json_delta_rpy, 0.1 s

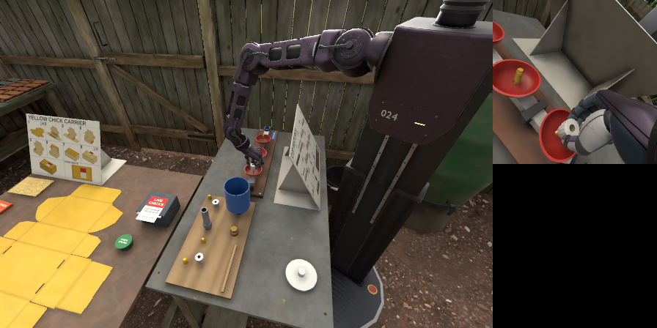R 136 -449 116, 5 -7 -100, -65 76 -9, 20, tips 13 22 104, 20 55 106, 5 54 105, -9 36 47, -18 35 43. Base. Camera 685 55 758, -54 -54 -65, -69 72 -3

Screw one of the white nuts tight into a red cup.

{"arm": {"position": {"x": 0.0, "y": 0.1, "z": -2.5}, "grip": 0.06}}
